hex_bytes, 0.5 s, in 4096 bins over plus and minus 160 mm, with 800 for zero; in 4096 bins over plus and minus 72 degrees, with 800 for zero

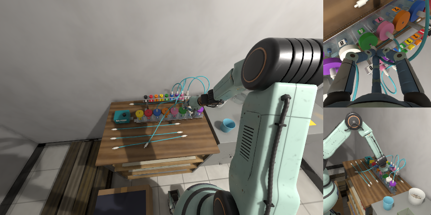R 167 602 517, -44 79 43, -56 -62 55, 5, tips 0 -13 146, 9 2 144, -9 2 144. Base. Head -6 50. Camera 1552, 0 77 64, 100 0 0

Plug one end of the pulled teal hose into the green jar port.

7E67F985A7E97FC7FEFFF800800800800800800800800800800800800800800
